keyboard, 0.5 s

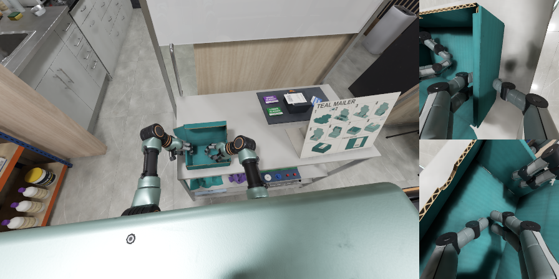R -1 732 330, -61 77 17, -48 -54 69, 3, tips 0 -10 145, 12 10 147, -12 10 146. L -120 722 334, 46 88 6, -88 47 -11, 17, tips 0 14 143, 12 -20 146, -12 -21 146. Base. Head -7 60. Camera 755, 0 87 50, 100 0 0

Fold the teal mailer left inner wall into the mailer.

R> w1 z18 L> a1 r9 l1 x17 thumb 0 -6 -2 index 0 4 -1 middle 0 5 -1
